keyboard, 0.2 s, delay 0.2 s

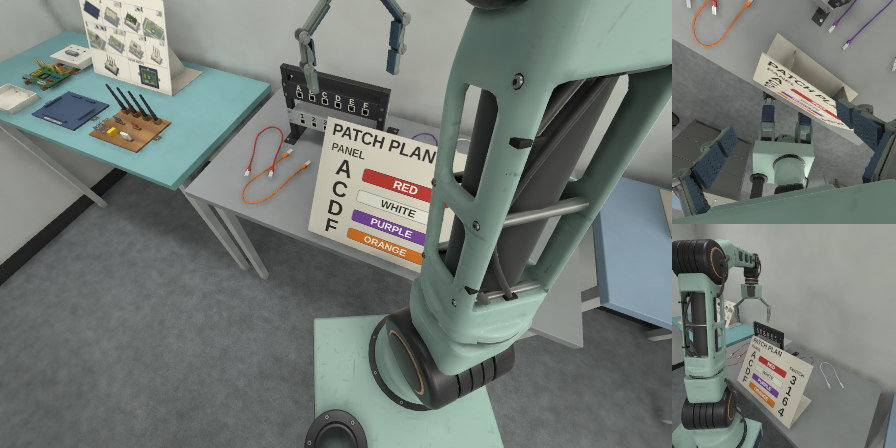R 32 262 450, 5 98 -17, 91 3 42, 138. Base. Camera 642, 0 85 53, 100 0 0

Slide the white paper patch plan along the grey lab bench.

> d30 f14 w6 k4 q8 j4
